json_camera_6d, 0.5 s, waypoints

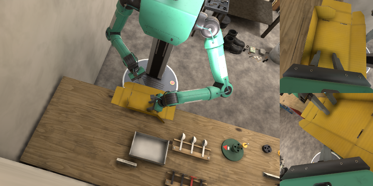R 22 -59 1444, 43 74 51, -86 51 -2, 0. L 65 84 1370, -57 23 79, 26 -85 45, 40. Base. Camera 2097, 9 -43 -90
{"right": {"position": [0.022, -0.059, 1.444], "rotation": [0.278, 0.429, -0.859, -0.857, 0.515, -0.020], "gripper": 0.000}, "left": {"position": [0.065, 0.084, 1.370], "rotation": [-0.776, -0.464, -0.428, 0.265, -0.855, 0.446], "gripper": 0.040}, "base": [0.000, 0.000, 0.000]}

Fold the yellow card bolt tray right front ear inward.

{"right": {"position": [0.017, -0.036, 1.386], "rotation": [0.246, 0.684, -0.687, -0.896, 0.430, 0.108], "gripper": 0.000}, "left": {"position": [0.063, 0.090, 1.383], "rotation": [-0.783, -0.461, -0.418, 0.267, -0.856, 0.443], "gripper": 0.040}, "base": [0.000, 0.000, 0.000]}
